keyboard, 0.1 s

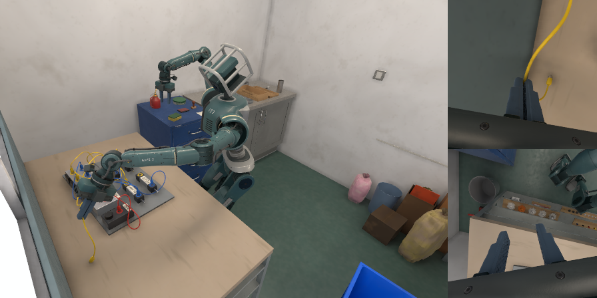R -324 554 1432, -3 100 -1, 94 2 -34, 40. L -416 633 551, -43 79 -43, 64 60 48, 2. Base. Camera 817, 4 52 85, 100 -8 0

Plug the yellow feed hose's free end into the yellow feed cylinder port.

L> d6 f5 w8 i1 e1 l2 x2
